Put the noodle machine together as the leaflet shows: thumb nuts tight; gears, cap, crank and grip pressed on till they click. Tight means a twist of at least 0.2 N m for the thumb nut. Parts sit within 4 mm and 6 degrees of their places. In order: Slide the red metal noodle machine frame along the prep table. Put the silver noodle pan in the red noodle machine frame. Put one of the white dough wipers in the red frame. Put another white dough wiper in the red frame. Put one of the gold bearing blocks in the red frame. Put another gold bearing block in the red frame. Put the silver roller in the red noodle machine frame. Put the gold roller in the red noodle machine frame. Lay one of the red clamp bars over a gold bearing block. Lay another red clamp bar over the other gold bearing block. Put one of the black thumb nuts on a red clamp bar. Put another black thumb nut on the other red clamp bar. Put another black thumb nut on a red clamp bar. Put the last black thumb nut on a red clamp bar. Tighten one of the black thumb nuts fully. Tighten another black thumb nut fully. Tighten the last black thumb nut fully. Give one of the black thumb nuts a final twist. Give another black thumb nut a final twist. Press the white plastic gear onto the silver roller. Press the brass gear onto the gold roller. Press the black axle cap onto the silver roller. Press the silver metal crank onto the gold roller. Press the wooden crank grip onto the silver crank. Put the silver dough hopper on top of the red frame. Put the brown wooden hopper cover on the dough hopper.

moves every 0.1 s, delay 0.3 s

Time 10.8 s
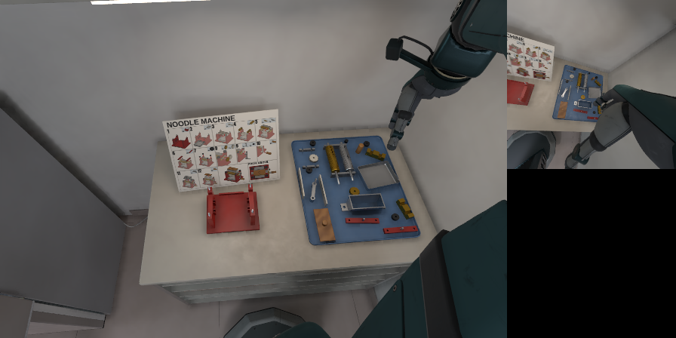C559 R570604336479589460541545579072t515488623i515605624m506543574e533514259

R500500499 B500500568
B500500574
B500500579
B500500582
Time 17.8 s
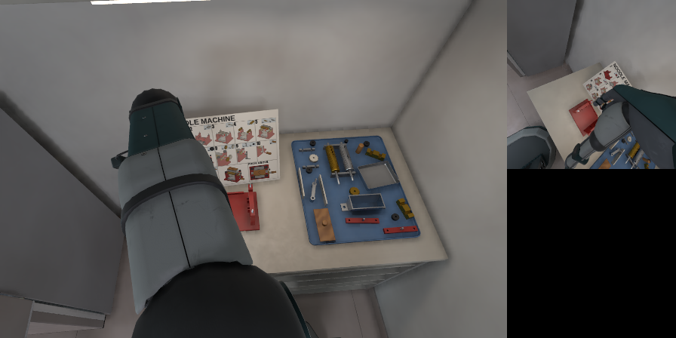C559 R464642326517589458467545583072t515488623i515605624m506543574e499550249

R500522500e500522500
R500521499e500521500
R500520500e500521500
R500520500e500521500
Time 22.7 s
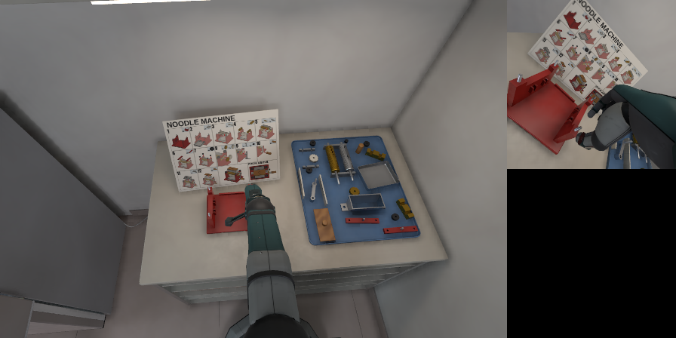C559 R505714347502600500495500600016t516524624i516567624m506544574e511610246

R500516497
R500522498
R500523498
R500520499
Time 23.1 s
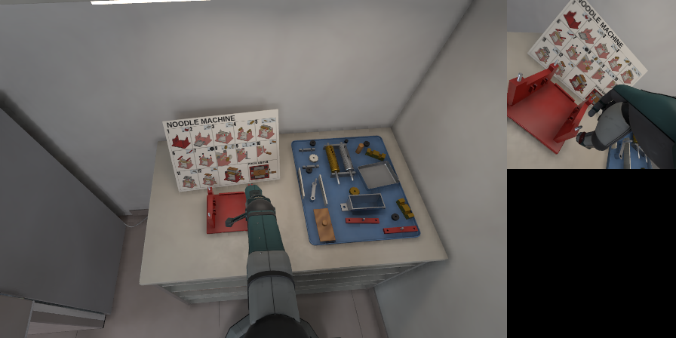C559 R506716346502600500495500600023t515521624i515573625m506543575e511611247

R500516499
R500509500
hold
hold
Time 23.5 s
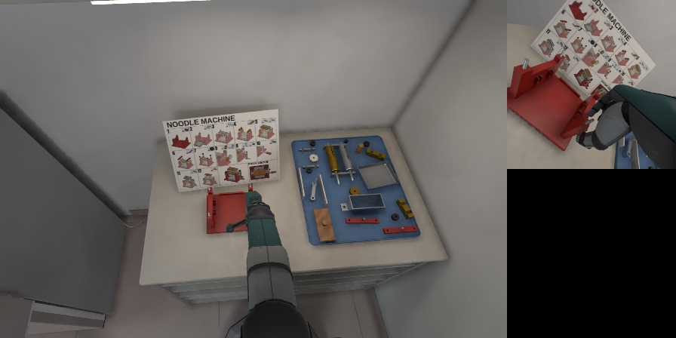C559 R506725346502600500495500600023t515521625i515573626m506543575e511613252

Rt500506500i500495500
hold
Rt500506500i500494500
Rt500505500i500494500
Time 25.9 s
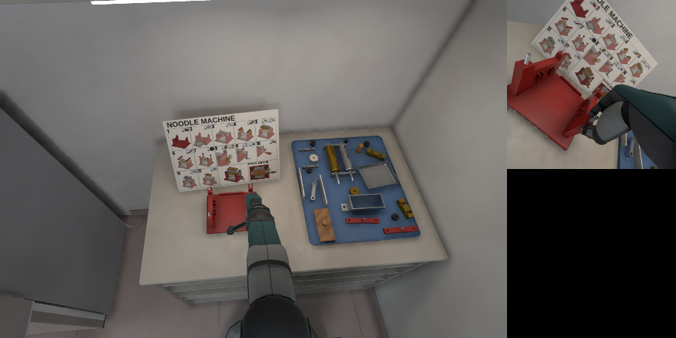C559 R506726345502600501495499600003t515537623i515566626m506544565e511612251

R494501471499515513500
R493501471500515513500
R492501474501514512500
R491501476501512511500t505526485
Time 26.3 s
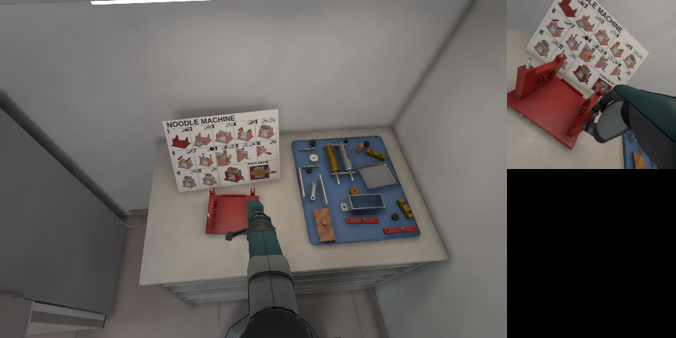C559 R504726336487599504515498599001t514543621i514573626m506545563e511610245

R492501480501510510500
R492501484501508508500
R494501489
R496501493499501502500
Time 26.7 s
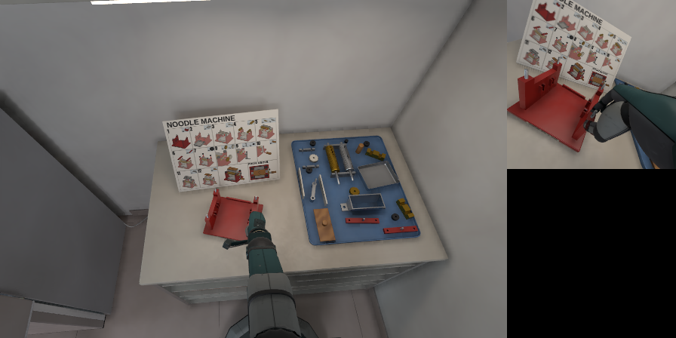C559 R501726329474596510530499595000t514544621i514574626m506545563e511608239

hold
hold
R498501498499500500500t502513494i504471493
R500499501t499500500i500499500
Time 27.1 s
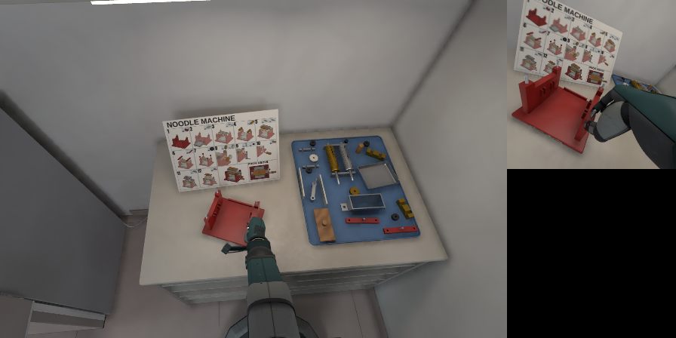C559 R500726327470594513536499593000t515545621i514575626m506545563e511608238

R499493497t500498500i500503500
R498485494499501501500t500497500i500505500
R499475494t500484501i501507499m500499503
R501470496t500482503i501502499m500499507
R502470499t500484502i501498499m500498507
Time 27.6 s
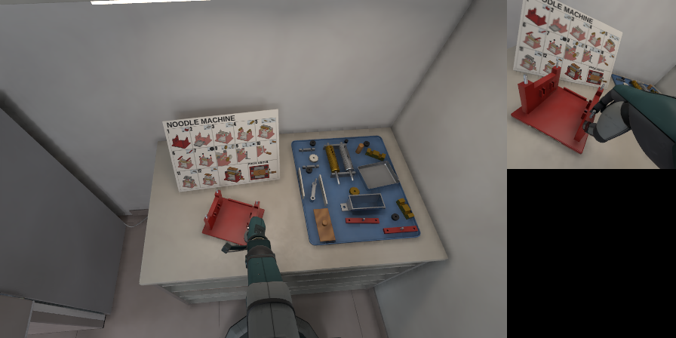C559 R500723326470595512536500593005t514542621i513580627m506545563e511607235

R501474500t501491502i501492500m500499507
R500484500t501495501i501493500m500500505
hold
Ri500498500m500501502
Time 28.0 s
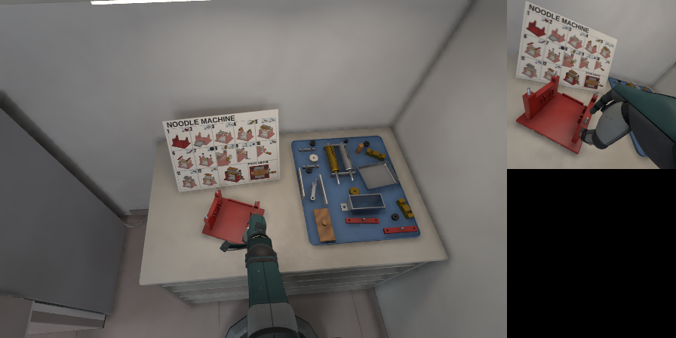C559 R501713325470594512537500593022t514525624i514580626m506543569e512605224

Rt500499500
B499500501
B491500501
B477500501
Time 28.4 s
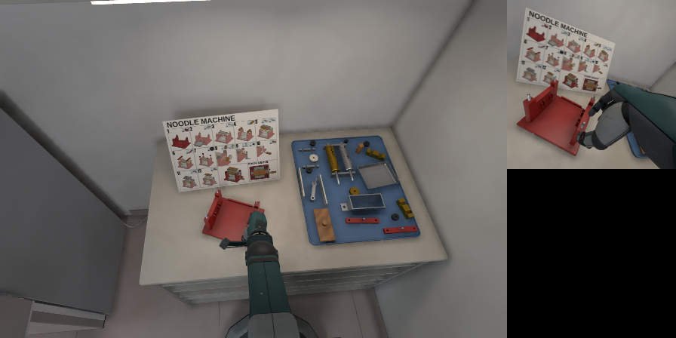C559 R501710325470594512537500593022t515521624i515574626m506543574e512605223

B467500500
B468500500
B481500500
B494500495
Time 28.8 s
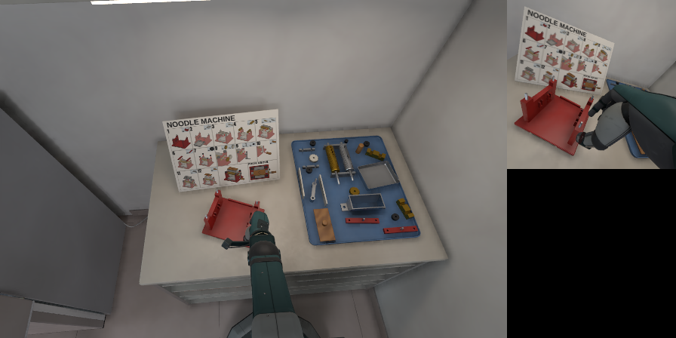C559 R509710325470594512536500593023t515520624i515574626m506544574e520605223

B501500483
B501500467
R502500501 B500500452
B500500441
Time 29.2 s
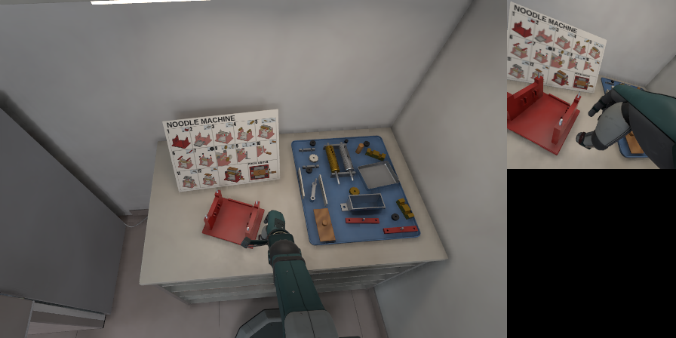C559 R514710326470594512537500593023t515520624i515574626m506544574e525605224

R500500500 B500500432
B500500426
R501500500500501500500 B500500424
R501500500 B500500426
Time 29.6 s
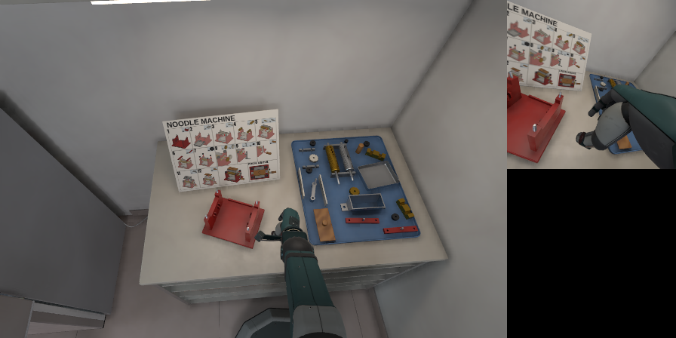C559 R530710328472595516550500587023t515520624i515574626m506544574e526605226

R500500500500500500500 B500500432
B500500441
B500500453
B500500466
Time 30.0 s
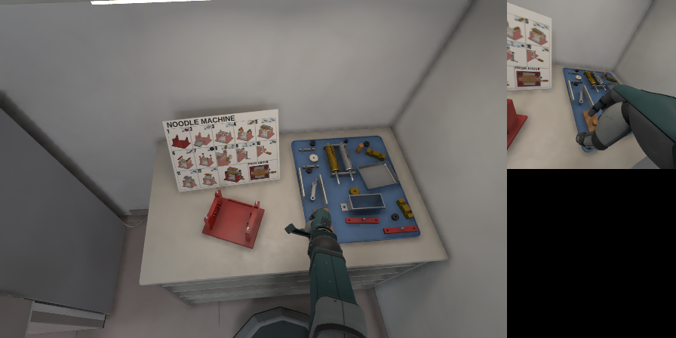C559 R557710327476594523570500572023t515520624i515574626m506544574e528605229

R500500500 B500500483
R499500500
hold
hold
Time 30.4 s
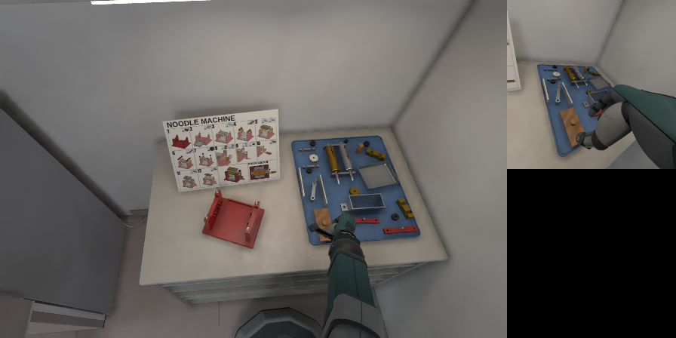C559 R569710325479594525577500564023t515520624i515574626m506544574e529605230

hold
R505501509499493494500t500494500i500506500
R511503519497486488500t500486500i500514500
R518506530496483485500
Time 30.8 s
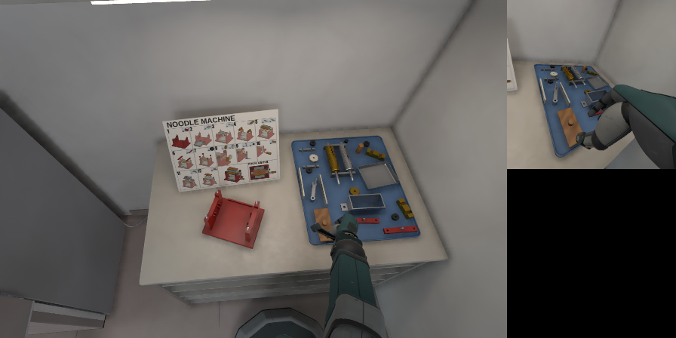C559 R568710325479594525577500564023t515520624i515574626m506544574e529605230

R523507537496483484500
R530509545496482482500
R537511552496481480500
R542514555495480478500
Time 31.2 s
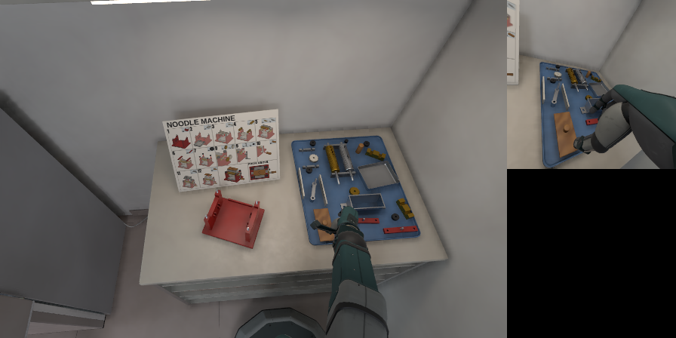C559 R574712334491598518562492578041t515508625i515586626m506544574e535607241

R545515556495481478500
R546516554495482478500
R548518553495482478500
R549520551495483477500
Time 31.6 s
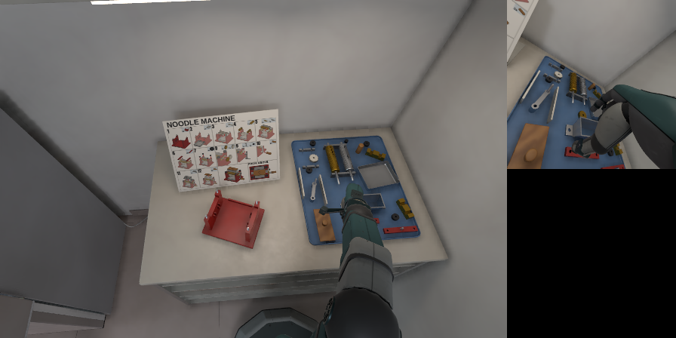C559 R590717355515598511535484593044t515506624i515587626m506544574e546617262

R549521548495484477500
R547522542495485478500
R542522535495487480500
R535523527495488482500
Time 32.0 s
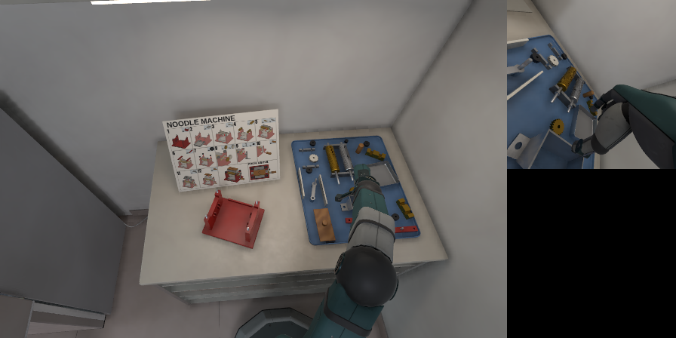C559 R611724377542590510505486599044t515506624i515587626m506544574e557634279

R528522520496490485500
R519520512498493489500
R511517506499496493500
R505510502
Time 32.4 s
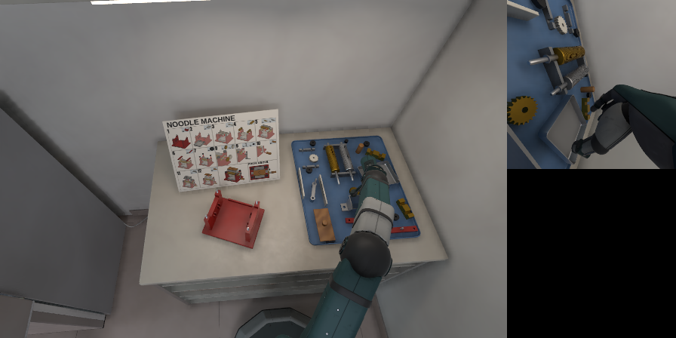C559 R628733390562577513484497599044t515506624i515587626m506544574e565651289

hold
R500500500
hold
R500502500
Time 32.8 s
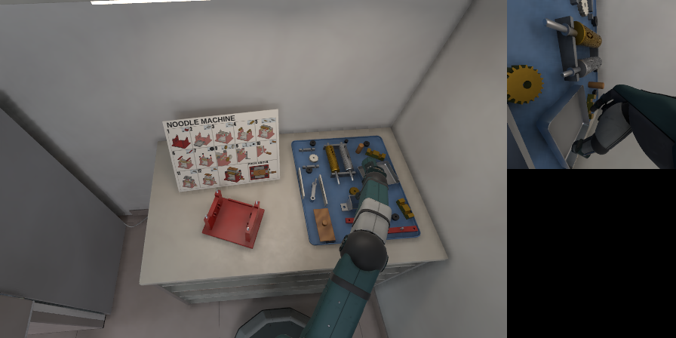C559 R633739393568572514479500598044t515506624i515587626m506544574e566657291

R504510501500500499500
R507518502501500498500
R508521502
R507518502t500493500i500507500
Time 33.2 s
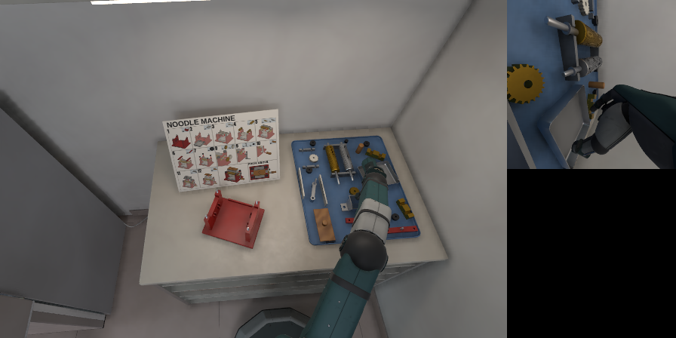C559 R633740393568572515479500598044t515506624i515587626m506544574e567658291

R504510501t500481498i500517498
R502503500500500500500t500481498i500518498
Rt501479496i501519496
Rt502477494i502520494
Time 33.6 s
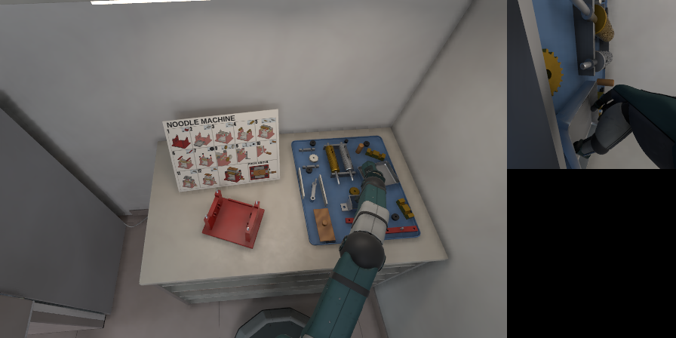C559 R636747394569571515480499598048t514504625i515591627m506544574e568664293

Rt502475492i502523492
Rt502473491i502526491
Rt502471490i502529489
Rt503470490i501532488
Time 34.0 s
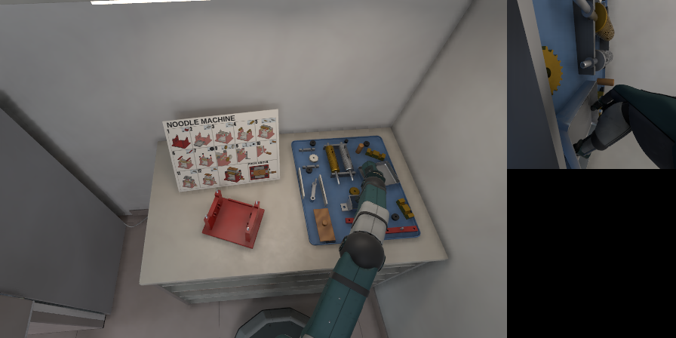C559 R636747394569571515480499598050t515502625i515591628m506544574e568664293

Rt501471490i502535486
Rt499470489i502538484
Rt499469488i502540481
Rt502468488i501542480
Rt498465486i502543478
Rt501463485i502543477
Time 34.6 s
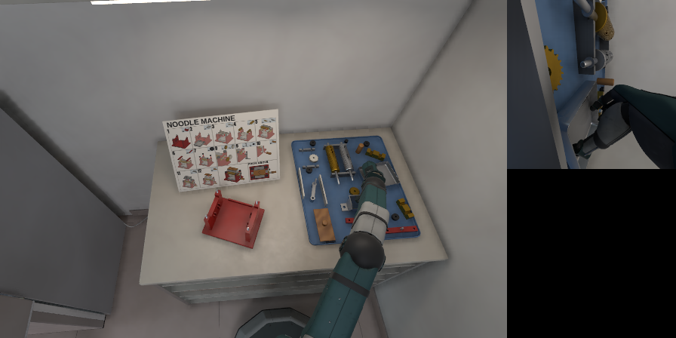C559 R636747394569570515480499598050t516502626i516591628m506544574e568664293

R499503500t496461483i502544476
R499502500t500458481
Rt499456479
Rt501454478
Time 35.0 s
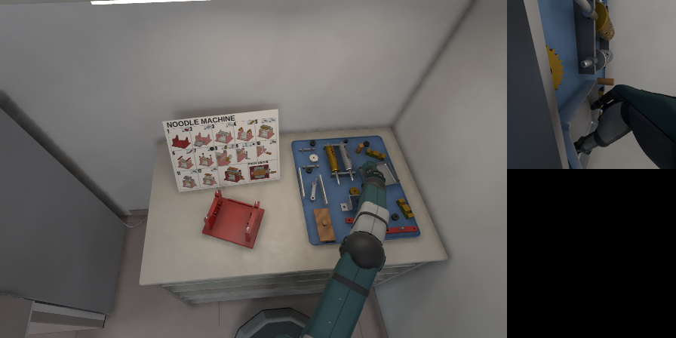C559 R636747394569571515480499598050t515503627i515593627m506544574e568664293

hold
hold
R500502499t500453477
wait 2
Rt501454477
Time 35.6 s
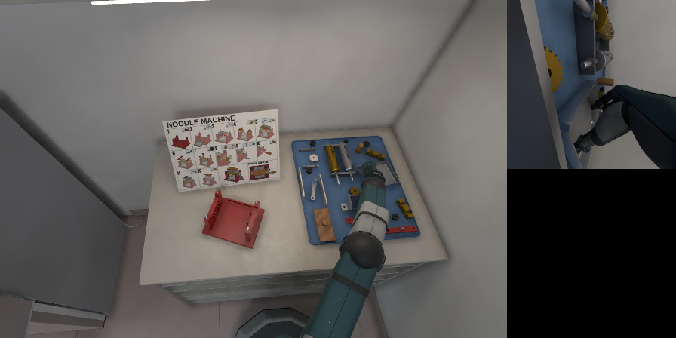C559 R636747394569571515480499598050t515503627i516592627m506544574e568664293

hold
hold
Rt502454478
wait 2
Rt502454478
hold
Rt502454479
Rt502455479
Ri501544476
Ri501544476
Rt503455479i501544476
Rt503454479i501544476
hold
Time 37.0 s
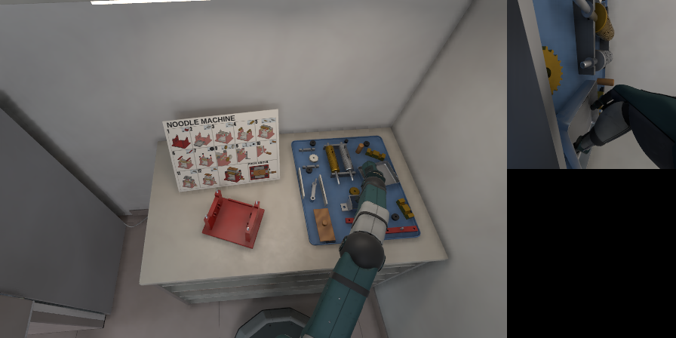C559 R636747394569571515480499598050t515503627i516593627m506544574e568664293

Ri500544476
Ri500544476
Ri500544476
Rt504454479i500544476
Ri500544476
Rt504454479i500544476
Ri500544476
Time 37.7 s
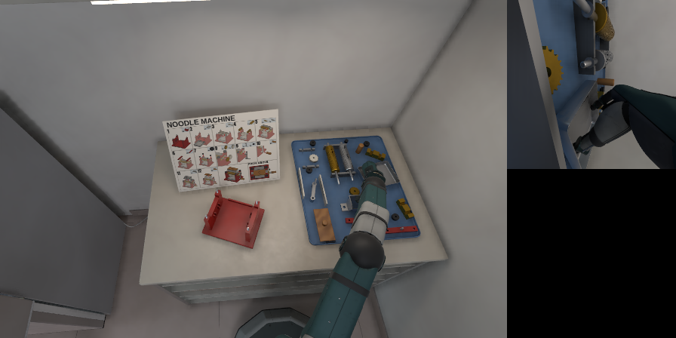C559 R636747394569571515480500598050t516503627i516592627m506544574e568664293

Rt505454479i500544476
hold
hold
Rt506454479
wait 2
Ri500544476
Ri500544476
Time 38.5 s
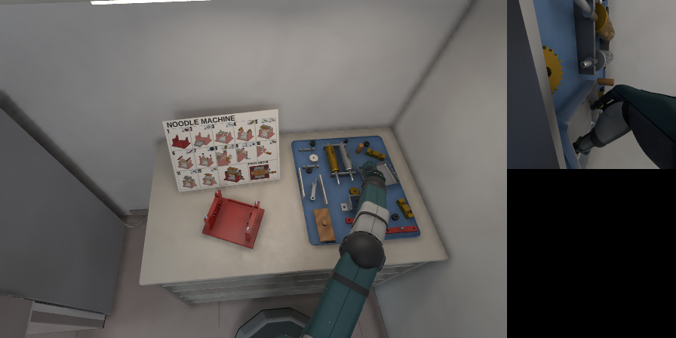C559 R636747394569571515479500598050t517503627i516593627m506544574e568664293

Ri500544476
Rt506453478i500544476
Ri500544476
Ri500544476
Rt506454479
hold
Ri499544476
hold
hold
Rt507454479
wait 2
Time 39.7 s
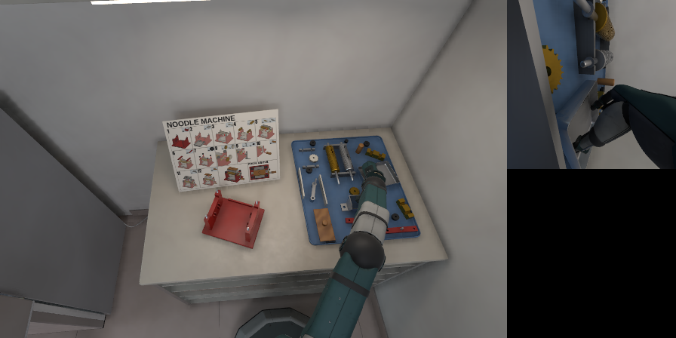C559 R636747394569571515479500598050t517503627i516592627m506544574e568664293

Rt506453478
hold
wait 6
Rt506453477
hold
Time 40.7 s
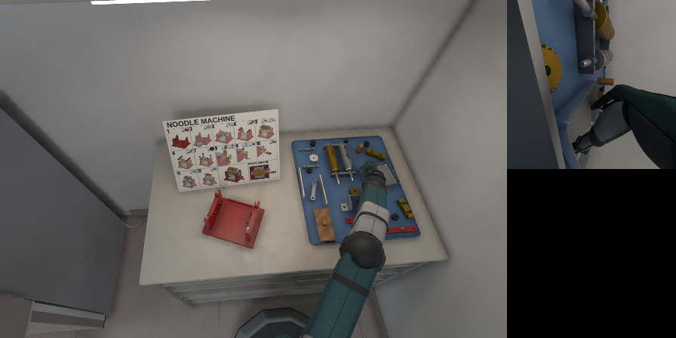C559 R637747394569571515480500598050t517502627i516592627m506544574e569664293

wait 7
R498494500
R498482500
R495469500t503453476
R489460499500499500500t501453476
R475457497500497500500t500453476
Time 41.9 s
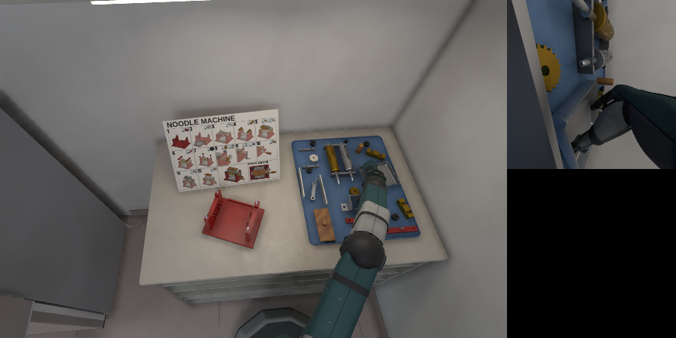C559 R636744394569571514480500598051t521502627i516591627m506544574e568662292

R461456496500495500500t498454476i499545476
R450457493500494500500t498454476i499545476
R445459490500494500500t497454476i499545476
R443463487500493500500t497454476i499545476
